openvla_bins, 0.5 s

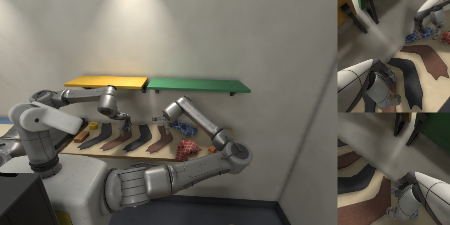R -10 101 1026, -2 81 59, -4 -59 80, 38, tips 14 24 134, 25 78 135, 6 79 135, -11 79 131. L -245 112 977, -2 91 42, -27 40 -88, 38, tips 14 -24 134, 25 -78 136, 7 -79 136, -11 -79 131. Base. Camera 622, 2 -91 -42

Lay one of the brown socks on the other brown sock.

120 130 167 138 124 128 97 128 128 128 128 128 128 128 128 128 128 128 128 137 137 124 128 137 132 97 128 128 128 128 128 128 128 128 128 128 128 128 128 128 128
